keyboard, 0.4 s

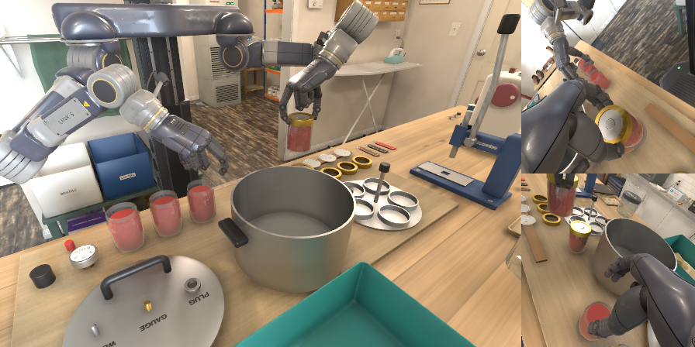R -125 302 552, 16 96 23, 95 -9 -29, 74, tips 15 1 125, 24 91 125, 7 91 125, -10 40 66, -21 39 59. L 102 227 679, 1 100 1, 96 -1 28, 58, tips 14 -10 124, 24 -82 125, 6 -83 125, -10 -43 56, -22 -42 51. Base. Camera 450, 0 50 86, 100 0 0

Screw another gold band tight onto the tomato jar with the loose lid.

R> a12 f13 s8 k11 q5 j8 x3 thumb 0 0 -1 index 0 -1 0 middle -1 0 0 ring 0 1 0 L> d32 f77 w13 q6 x15
